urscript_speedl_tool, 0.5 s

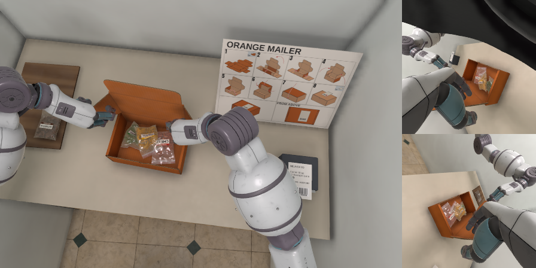R -22 801 285, 10 85 52, -99 16 -7, 43, tips 21 26 153, 30 89 155, 6 90 155. L -314 801 341, 13 84 52, -87 -16 46, 43, tips 21 -27 153, 30 -90 155, 6 -90 154. Base. Camera 1895, 0 95 31, 100 0 0

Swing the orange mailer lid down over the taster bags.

speedl(in_tool([0.000, 0.000, 0.000, 0.00, 0.00, 0.00]), a=5) # right
rq_move(162) # right
set_thumb([0.000, 0.000, 0.000]) # right
set_index([0.000, 0.000, 0.000]) # right
set_middle([0.000, 0.000, 0.000]) # right
speedl(in_tool([0.001, 0.001, 0.001, 0.00, 0.00, 0.00]), a=5) # left
rq_move(163) # left
set_thumb([0.000, 0.000, 0.000]) # left
set_index([0.000, 0.000, 0.000]) # left
set_middle([0.000, 0.000, 0.000]) # left
set_base([0.000, 0.000, 0.000])
